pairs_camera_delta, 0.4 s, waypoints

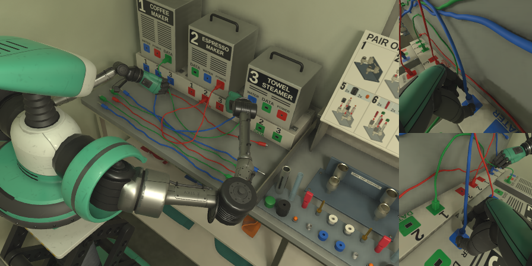R 171 -103 1301, 59 -17 79, -80 -13 58, 13, tips 15 28 124, 16 67 126, 7 44 70, -10 40 61, -22 39 55. L -155 -212 1537, 49 -22 84, -66 -72 19, 14, tips 15 -27 124, 15 -67 125, 6 -44 73, -10 -40 67, -21 -39 59. Base. Camera 983, 4 -71 -71

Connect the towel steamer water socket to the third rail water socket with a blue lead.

R: position x=-4 y=+3 z=-3 rotation rx=-0.1 ry=+0.2 rz=+0.2 grip=-1 thumb thumb_x=+0 thumb_y=+0 thumb_z=+0 index index_x=+0 index_y=-1 index_z=+0 middle middle_x=+0 middle_y=+0 middle_z=+3 ring ring_x=+0 ring_y=+1 ring_z=+4 little little_x=+0 little_y=+0 little_z=+4 | L: position x=-4 y=+3 z=-3 rotation rx=-0.5 ry=-0.5 rz=-0.2 grip=-1 thumb thumb_x=+0 thumb_y=+0 thumb_z=+0 index index_x=+0 index_y=+0 index_z=+0 middle middle_x=+0 middle_y=+0 middle_z=+1 ring ring_x=+0 ring_y=+0 ring_z=+0 little little_x=+0 little_y=+0 little_z=+0 | base forward=+1 left=+0 turn_left=+0.0
